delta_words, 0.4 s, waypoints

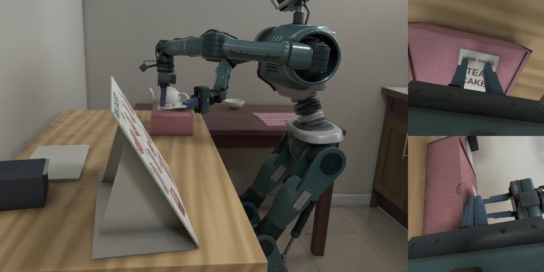R -61 316 1514, -64 8 -76, -5 -100 -7, 0. L -151 307 1501, -5 100 0, -7 0 100, 30. Base. Camera 405, 1 28 96, 100 -3 0

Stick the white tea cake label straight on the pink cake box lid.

R right 0 open 13 L left 1 down 17 tipaway 0 B500500500
